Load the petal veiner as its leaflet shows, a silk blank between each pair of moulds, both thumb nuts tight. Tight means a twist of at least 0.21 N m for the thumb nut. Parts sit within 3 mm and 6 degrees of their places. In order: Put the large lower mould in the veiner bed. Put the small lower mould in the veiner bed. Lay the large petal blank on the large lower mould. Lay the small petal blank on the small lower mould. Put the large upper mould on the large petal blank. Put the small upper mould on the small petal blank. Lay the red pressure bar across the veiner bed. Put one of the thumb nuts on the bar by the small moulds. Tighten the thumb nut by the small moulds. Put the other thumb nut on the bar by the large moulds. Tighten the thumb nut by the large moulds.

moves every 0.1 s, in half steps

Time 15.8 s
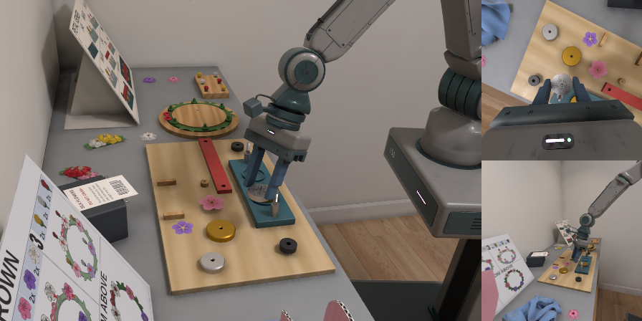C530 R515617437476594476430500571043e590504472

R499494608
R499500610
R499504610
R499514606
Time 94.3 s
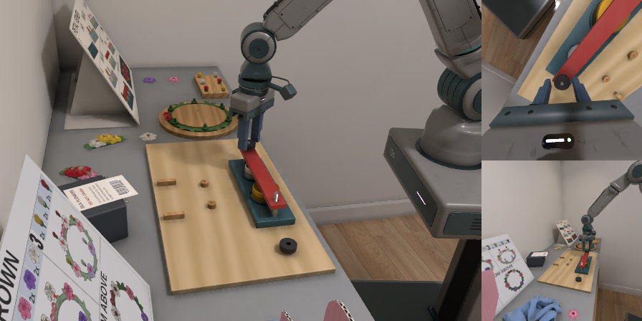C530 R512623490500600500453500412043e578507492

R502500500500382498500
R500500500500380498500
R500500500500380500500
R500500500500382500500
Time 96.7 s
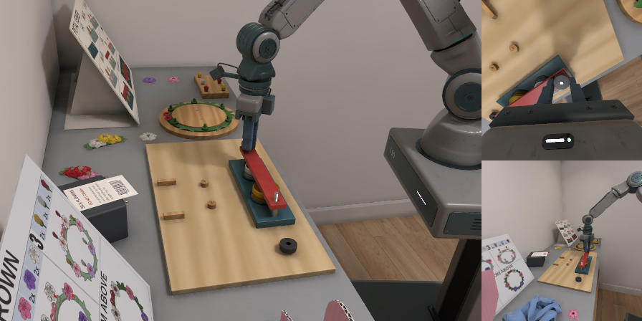C530 R512623490500600500537500593031e575512521

R500504502502616500500
R500502502502616500500
R500502504502616500500
R500502504500616500500
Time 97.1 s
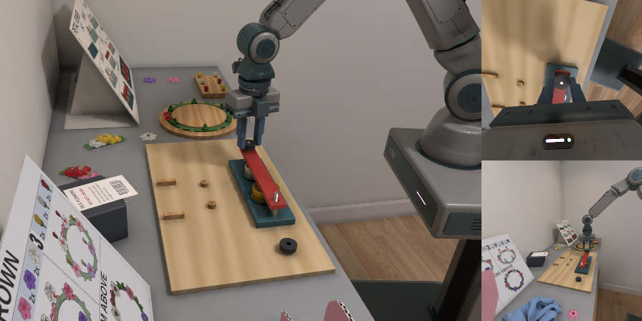C530 R512623489500600500592500539031e576509513

R502502504500616500500
R502502504502616500500
R502502504502616498500
R504502504502616498500
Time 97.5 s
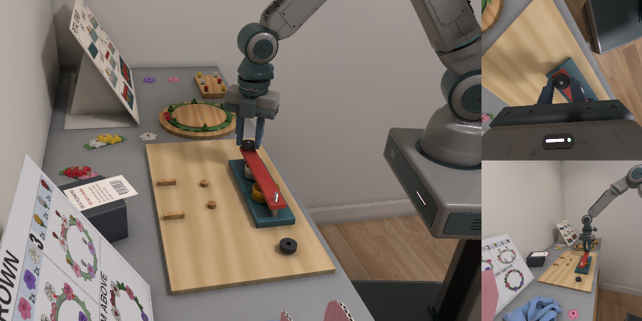C530 R511623489500600500596500471031e577508506

R504502504500616500500
R504502504500614498500
R506502504500614498500
R506502504500616498500
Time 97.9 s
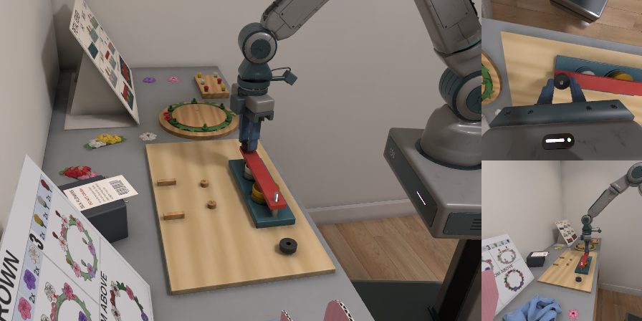C530 R511623490499600500548500412031e578507499

R506502504500616498500
R506502502500616498500
R506502502500616498500
R506502502500616498500
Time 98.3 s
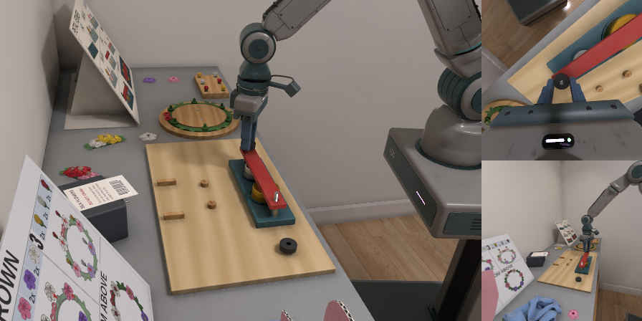C530 R511623490499600500471500404031e578507493

R506500500500614498500
R506500500500614498500
R506500500500614500500
R504500500500600500500
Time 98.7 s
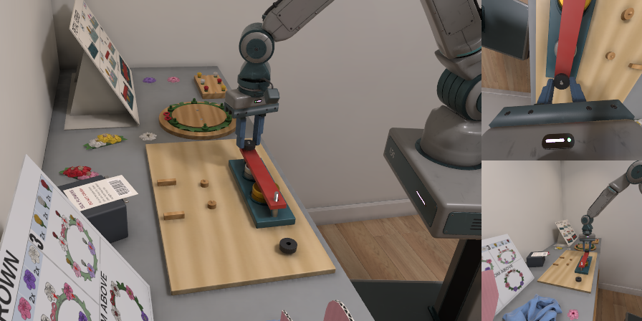C530 R511623490500600500408500462031e578508486

R504500498500584500500
R504500498500574500500
R502500498500572500500
R502500498500572500500
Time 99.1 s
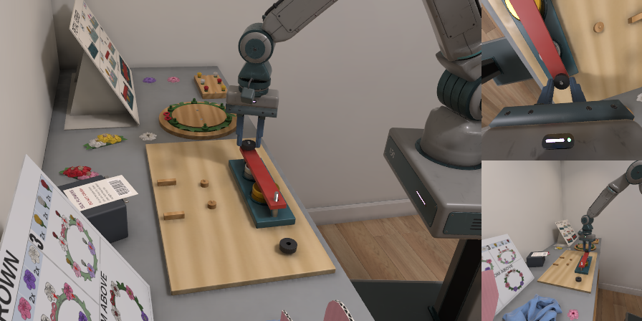C530 R512623490500600500401500515031e579508481

R502500498500572500500
R502500498500572500500
R500500498500572500500
R500500498500572500500
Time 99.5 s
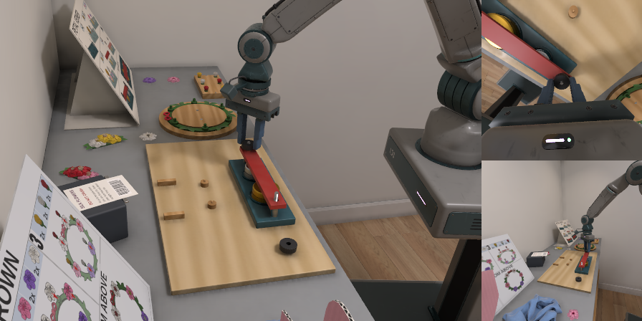C530 R512623490500600500416500555031e579510477

R500500498500570502500
R500500500500498500500
hold
hold
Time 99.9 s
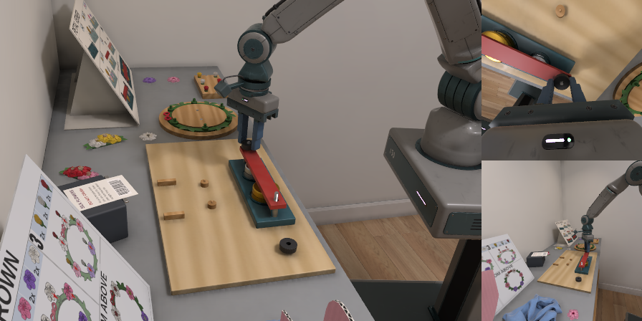C530 R512624490500600501427500569031e579510475

hold
hold
R502500500500510500500
R502500500500518500500
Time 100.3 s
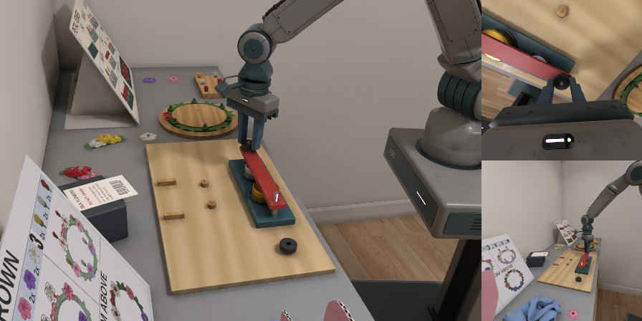C530 R512624490500600501427500568031e579510475

R502500500500516498500
hold
R500500500500504500500
hold
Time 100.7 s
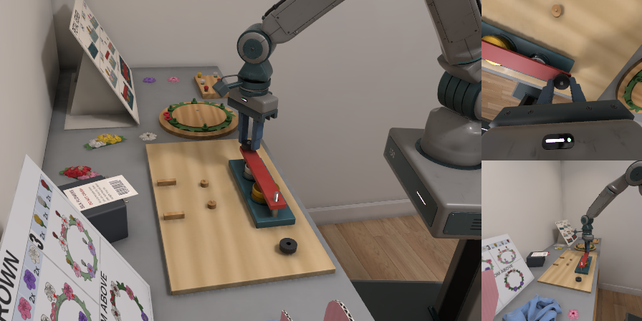C530 R512624490501600501433500574031e579510474

hold
R500500500500516500500
R500500500500530500500
R500500500500526500500
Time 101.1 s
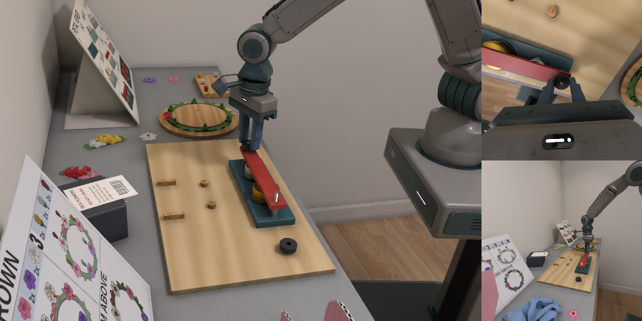C530 R512624490501600500441500581031e579511473

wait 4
R500502500
hold
R500504500
hold
hold
R500500500
hold
hold
hold
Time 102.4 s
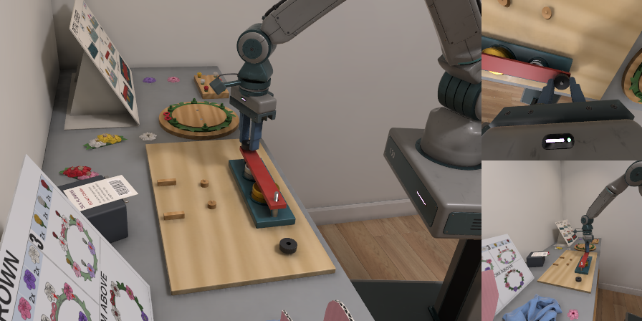C530 R512624490501600500445500583030e579511473

R500502500500500500512
R500504500498494500500
R500502502498464500500
R500500502500432500500
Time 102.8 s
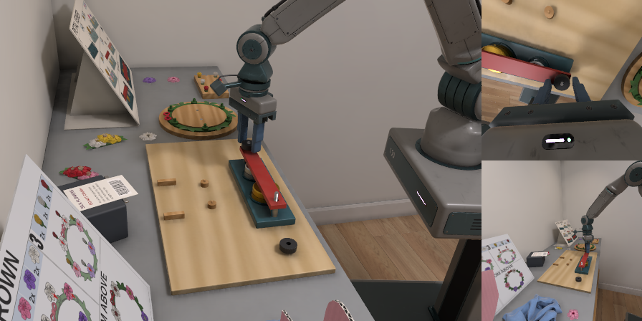C530 R512624490501600500437501578042e578511474

R500500500500412500500
R500500500500408500500
R500500502500408500500
R502500500500410500500
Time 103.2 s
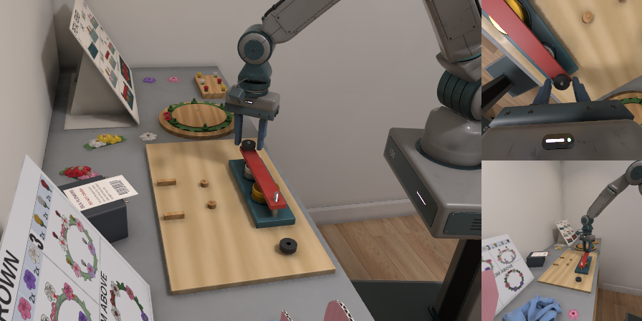C530 R512624490500600500403500526042e578509480

R500500500500410500500
R500500500500416500480
R500502500500444500500
R502504498500482498500
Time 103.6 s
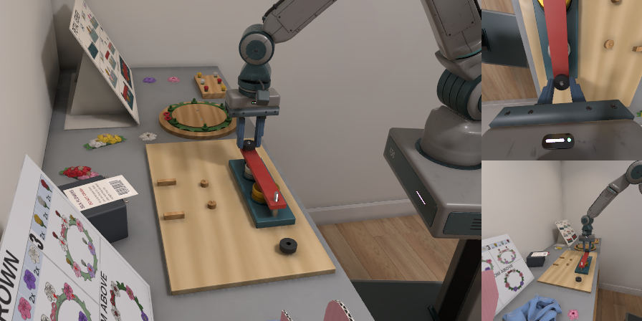C530 R511624490500600501403500475030e578508485

R502504498500524498500
R502504500500554498500
R502504500500570500500
R502504498500574500500
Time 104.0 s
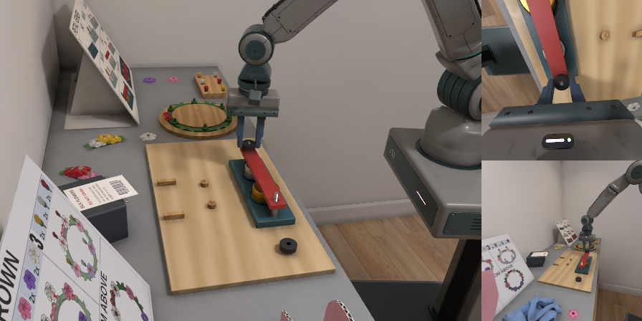C530 R512624490500600501400500492030e578508482

R500500500500498500500
hold
hold
hold
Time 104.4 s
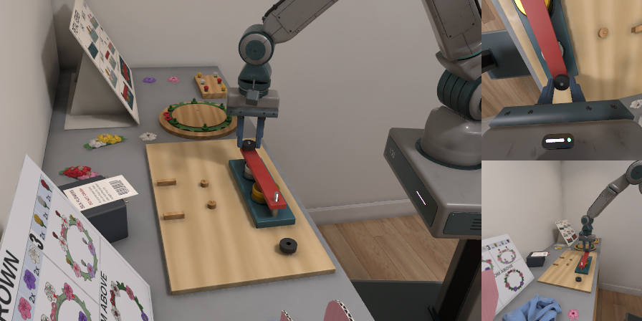C530 R512624490500600501400500498030e578508482

hold
R500500502500510500500
R500500502500518500500
R500500500500518500500
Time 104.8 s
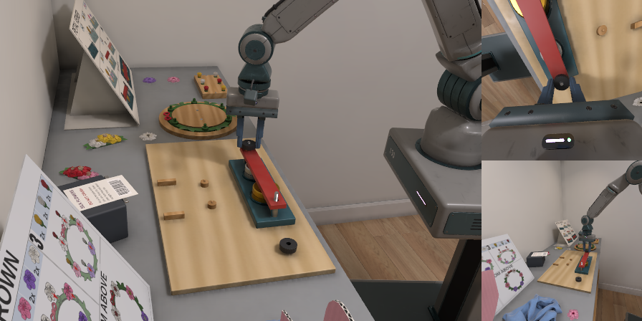C530 R512624490500600501400500504030e578509482

R500500500
hold
hold
R500500500500504500510
R500500500500504500509
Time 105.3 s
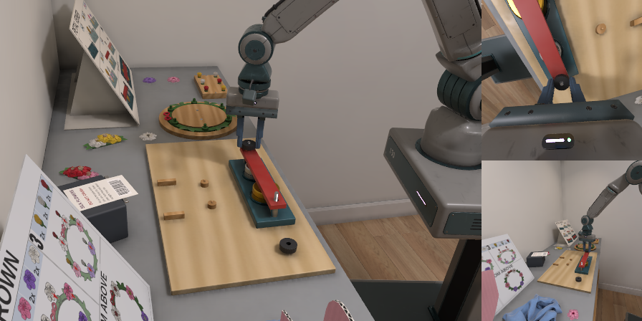C530 R512624490500600501400500505038e578509482

hold
hold
R500488500
R500466500
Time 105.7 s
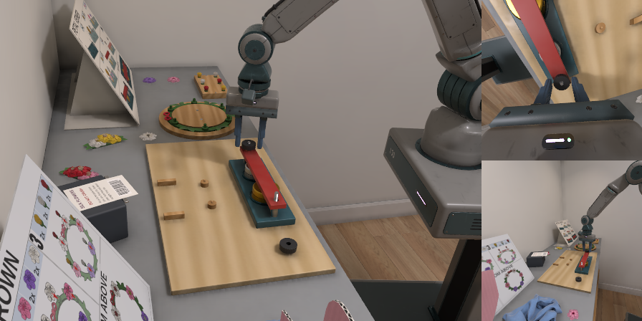C530 R512624490500600501400500507039e579508482

R502456490500502500500
R508464470498506500500
R515480442494512500500
R521490414490518502500
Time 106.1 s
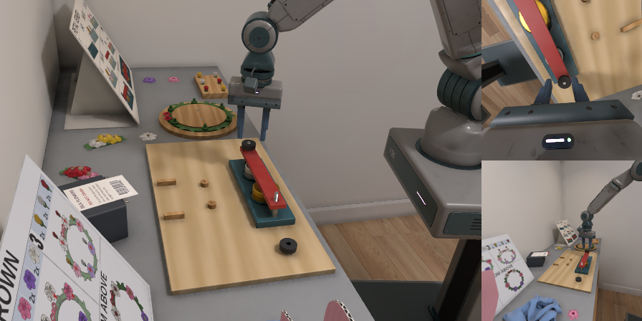C530 R513617486500600500400500510039e584505481

R525496394488526502503
R527500386486530504500
R527500384486534504505
R527500384484536506500
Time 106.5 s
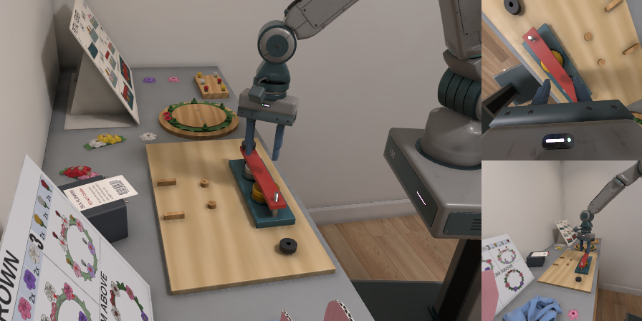C530 R518616462496599490405500531045e589504475

R527502384484536506504
R525502384484536508500
R525506386484534510500
R527514386486534510500
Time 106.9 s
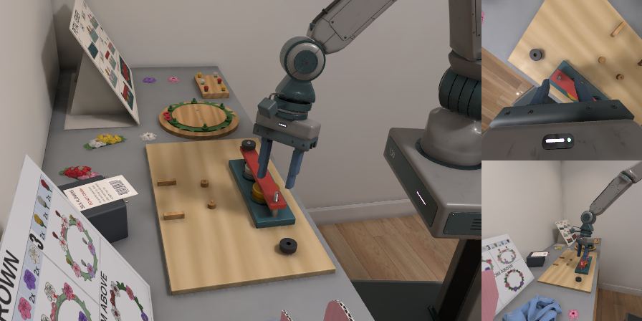C530 R524617438488597481416500554049e595503468

R525526396488530508500
R521540412490524508500
R515548440494516506500
R506546468496510504500
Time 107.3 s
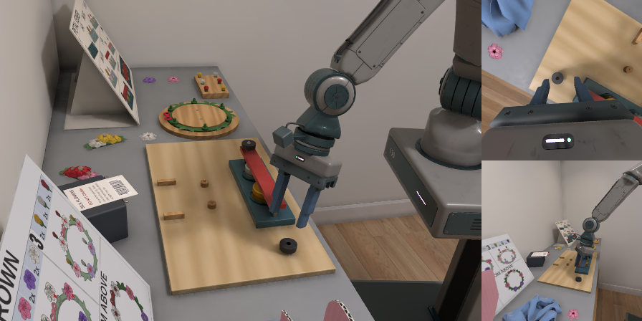C530 R528624421479595478427500568049e597506459

R502532486498506502500
hold
hold
hold
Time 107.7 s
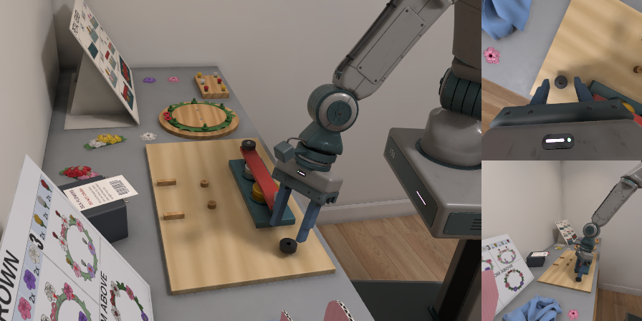C530 R528628419478595478429500570049e596508457

hold
hold
R502518498
R504534498
R504540498
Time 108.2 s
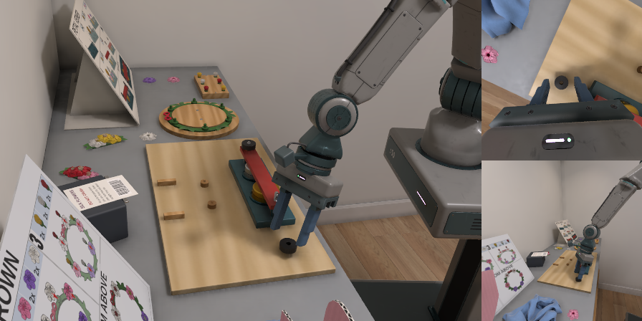C530 R529631418478595478428500570049e594509456

R502532500
R502522500
R500516502
hold
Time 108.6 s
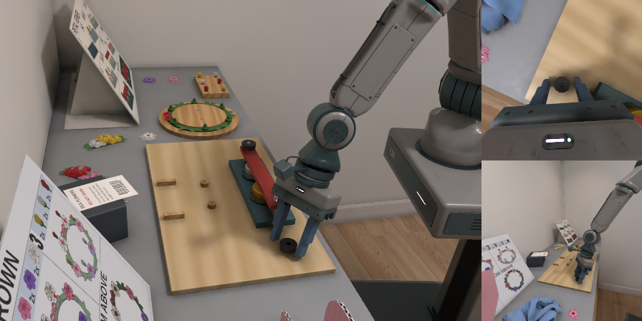C530 R529637418478595478428500570049e591512455

hold
hold
R500500500498500500474
hold
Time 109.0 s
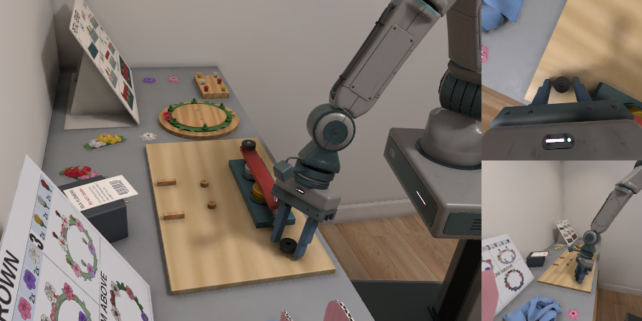C530 R529637418478595477428500570031e590512456

R500500500500500500500
hold
R500498500500500500492
hold
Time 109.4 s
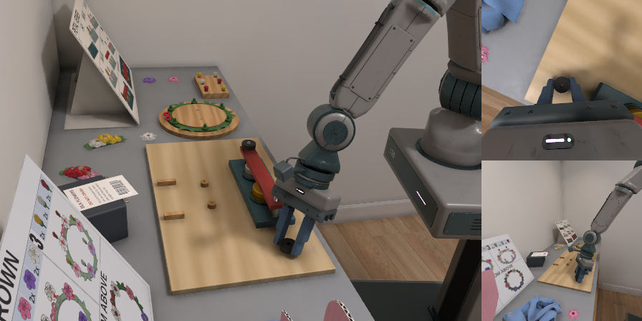C530 R529637418478595477428500570031e590512456

hold
hold
R500480500
R500458504500502500500
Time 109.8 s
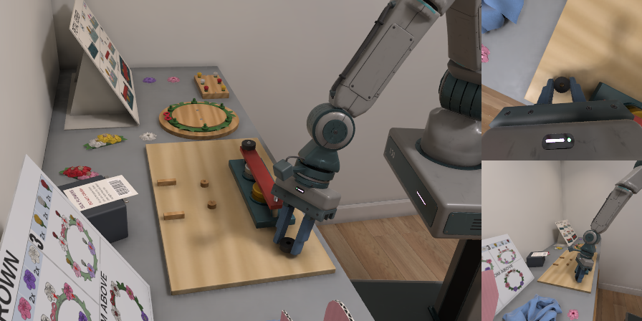C530 R529637419478595477428500570031e591511456

R500438510500508500500
R500434520500510500500
R498436532500512500500
R495444546500514500500
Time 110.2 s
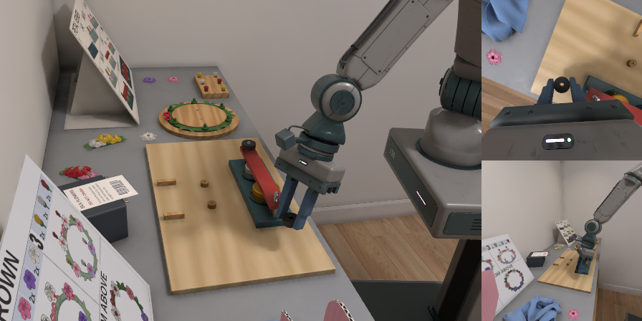C530 R529624421476595478432500573031e600505459

R495458560500514500500
R495470570502514500500
R493482574502514500500
R495494566500512500500
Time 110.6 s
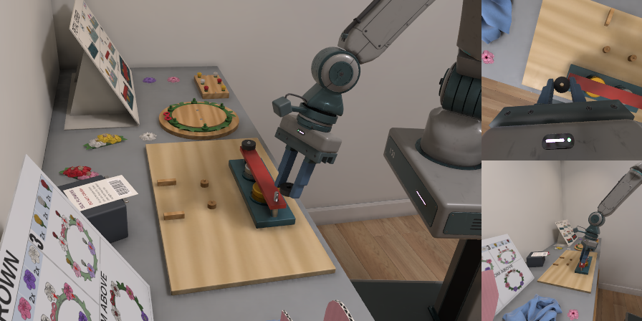C530 R528616435474595481441500580031e604500466

R495506548
R498512530500504500500
R500510512
hold
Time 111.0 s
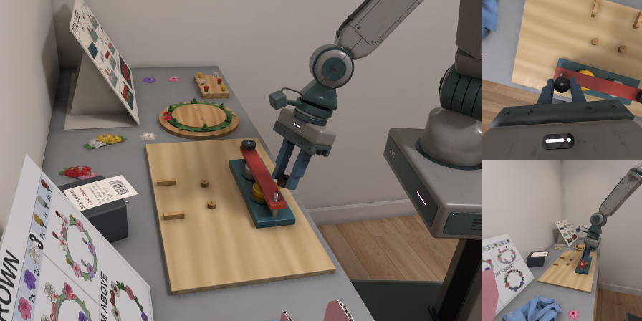C530 R527618442473595482444500583031e603500469

hold
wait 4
R498500500
R494500496
R492502494
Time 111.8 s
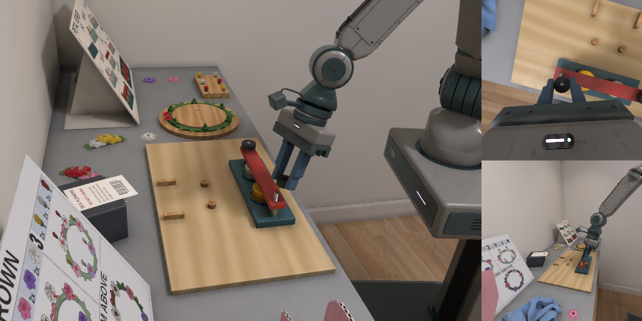C530 R527618442473595482444500583031e603500468

R490502492
R490502494
R490500494
R492500494
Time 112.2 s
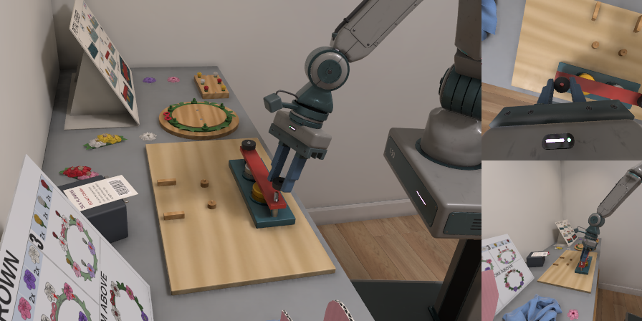C530 R525618441473595482444500583031e601501467

R492500492
R492504494
R496508498
R498510500
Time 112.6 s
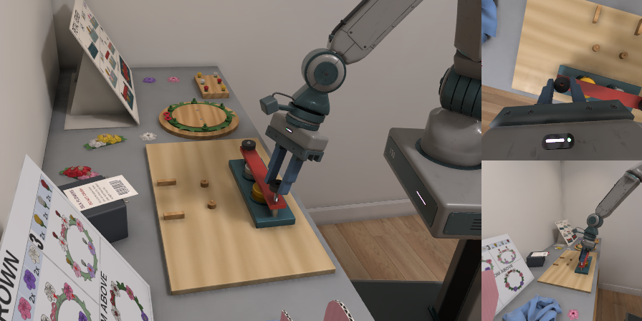C530 R523619440473595482444500583031e600502466

R500510500
R500512500
R500512500
R500512500
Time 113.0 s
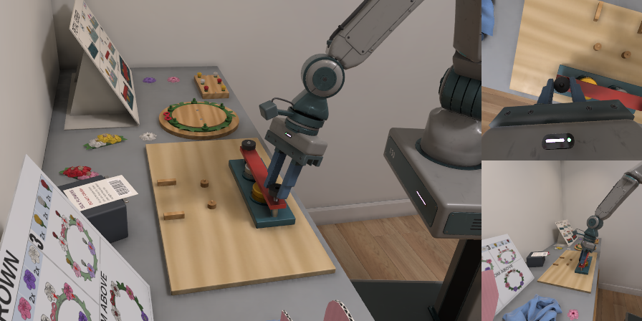C530 R523621440473595482444500583031e598503465

R500510500
R500508500
hold
R500502500
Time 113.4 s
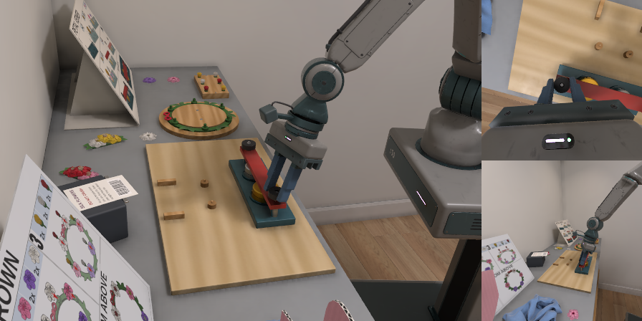C530 R523623440473595482444500583031e597503465

hold
hold
R500502500500500500511
hold
hold
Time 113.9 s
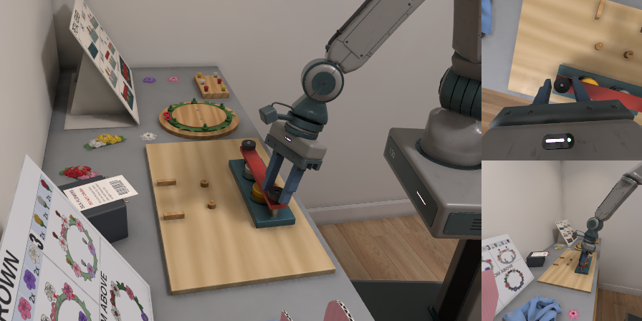C530 R523623440473595482444500583042e597503465

hold
R500500502504500494500
R502500502510500484500
R504502502514500476500
R504502502516500474500
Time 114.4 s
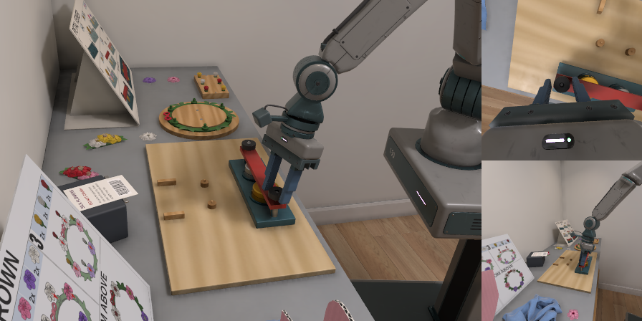C530 R524623440482598487444500583042e597506460

R504500504518500474500
R504500504518500474500
R504500502516476482500
R502502502508434492500
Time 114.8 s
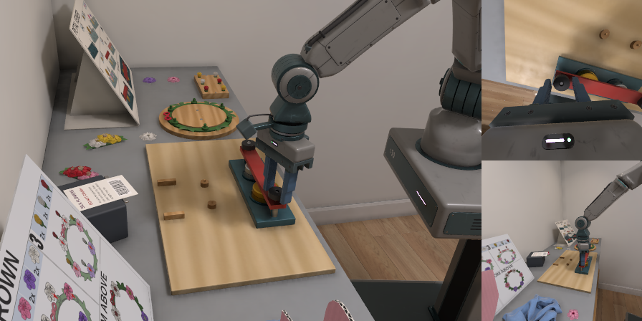C530 R524623440499600499439500580042e594511454

R500500502502400498500
R500500502500388498500
R500500500500386500500
R500500500500386500500
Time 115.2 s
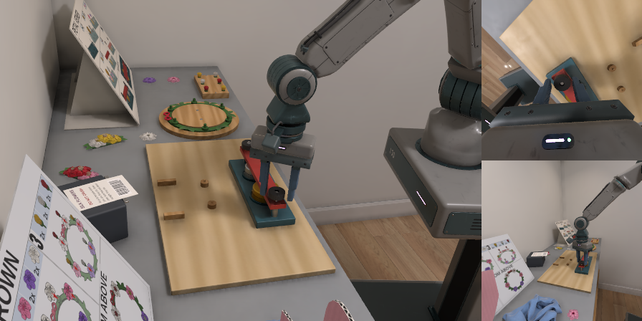C530 R524624441500600500402500518042e590509460

R500498500500386500500
R500500500500388500500
R500500500500388500500
R500500500500386498500
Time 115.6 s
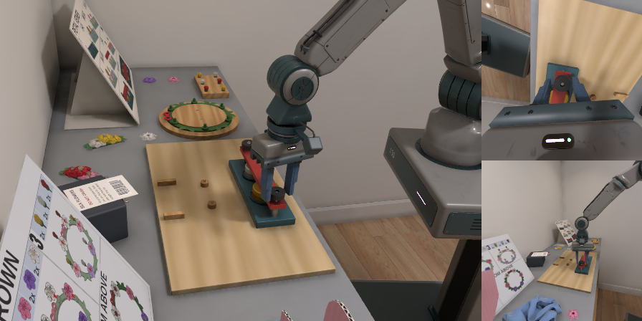C530 R525623441500600500418500442042e587508466

R500500500500386498500
R500500500500386500500
R500500500500388500500
R500498500500388500500
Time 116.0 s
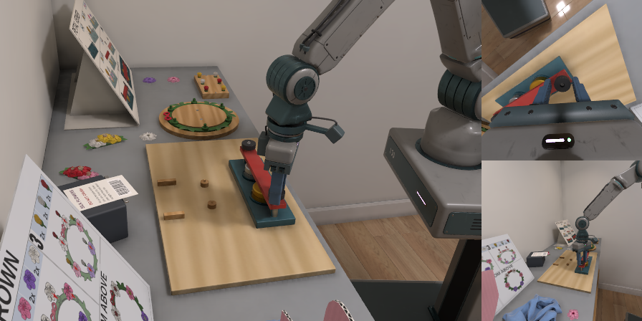C530 R524623441500600500485500401042e584508472

R500500500500386498500
R500500500500386500500
R500500500500386500500
R500500500500386500500
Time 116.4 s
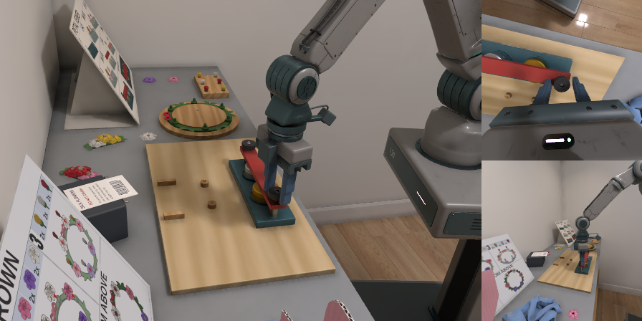C530 R524623441500600500552500415042e581508478

R500500500500386498500
R500500500500388498500
R500500500500388500500
R502500502500386500500
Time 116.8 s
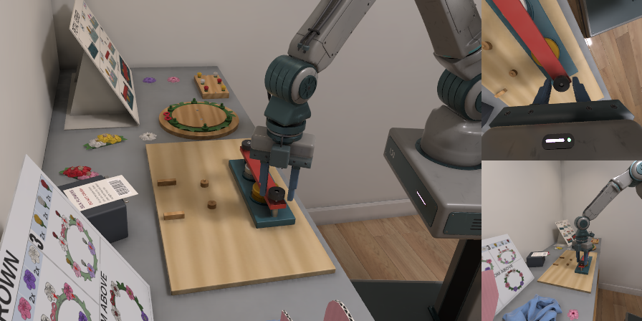C530 R524623440500600500597500478042e577509484

R502500500500386500500
R500500500500388500500
R500500500500388500500
R500502500500386500500
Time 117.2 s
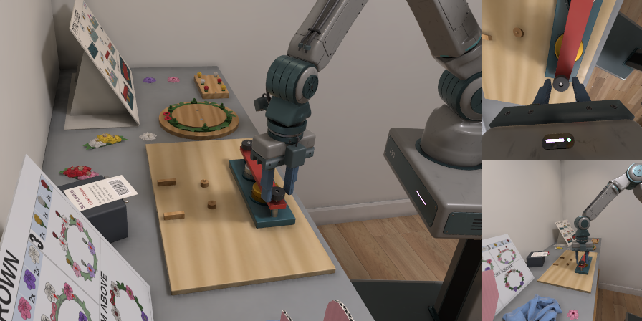C530 R524623440500600500584500554042e573511490

R500500500500386500500
R500500500500386498500
R500500500500388498500
R500500500498388500500
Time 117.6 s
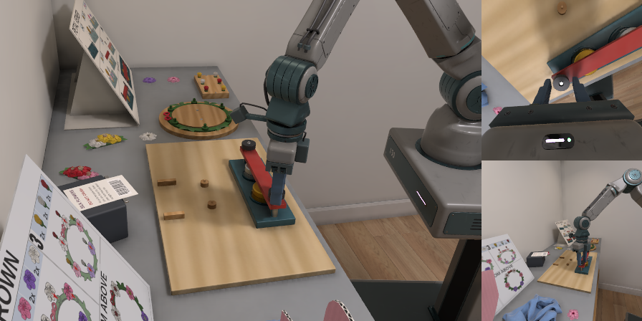C530 R524623441500600500510499600042e569514497

R500500500498386500500
R500500502500386500500
R500500500500410500500
R500500500500454500500
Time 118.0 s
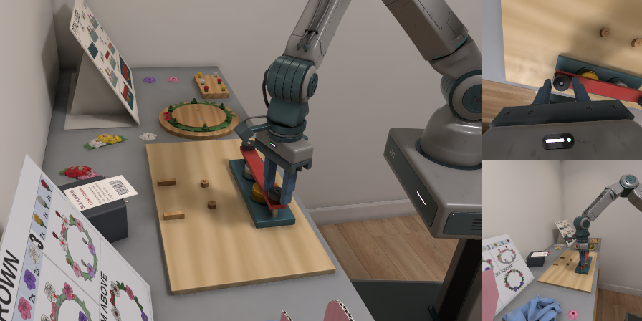C530 R524623441500600500439500579042e565518504

hold
hold
R500502500500500500480
hold
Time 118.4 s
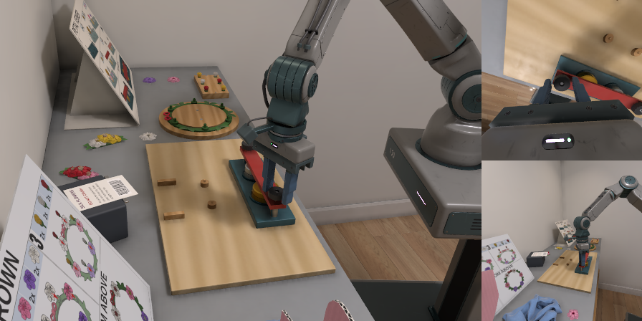C530 R524623441500600500435500576042e564519504

hold
hold
R502500500500526500500
R502500500500570500500
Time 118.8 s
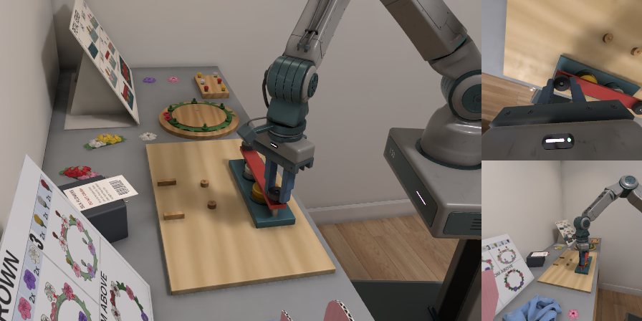C530 R524623441500600500439500579031e565518504

R502500500500604500500
R500500500500618500500
R500500500500620500500
R500500502500620500500
